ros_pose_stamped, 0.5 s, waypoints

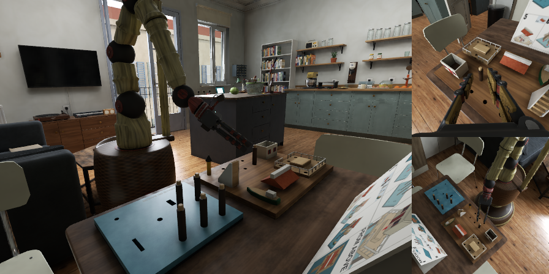R 487 262 850, 55 56 -62, 71 -71 0, 38. Camera 1006 -272 1062, -79 56 -25, 58 81 -3
pose: {position: {x: 0.4867, y: 0.2618, z: 0.8501}, orientation: {x: -0.830, y: -0.345, z: -0.404, w: 0.169}}
gripper: {position: 0.0381}

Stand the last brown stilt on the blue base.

pose: {position: {x: 0.5156, y: 0.2906, z: 0.8133}, orientation: {x: -0.830, y: -0.345, z: -0.404, w: 0.168}}
